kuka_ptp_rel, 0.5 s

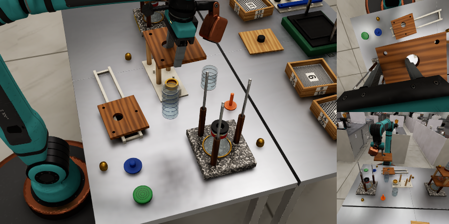R joints 28 -12 100 -1 100 -10, 444 -212 352, -13 5 -99, 32 95 1, 61. Base. Camera -37 -847 1008, 39 54 -75, 81 -59 0

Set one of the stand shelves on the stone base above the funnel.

PTP_REL {A1 8.17, A2 9.14, A3 -10.51, A4 -0.89, A5 1.05, A6 -7.13}
GRIP(50.4)
